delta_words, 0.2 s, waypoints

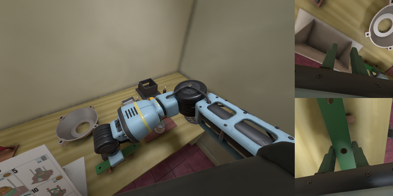R -137 526 133, 0 100 0, 54 0 -84, 34. L -509 260 100, 0 100 0, 67 0 74, 30. Base. Head -12 45. Camera 571, 0 71 71, 100 0 0

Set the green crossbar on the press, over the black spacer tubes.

R right 15 up 48 away 15 tipaway 0 close 9 L right 0 B500500500 E501500
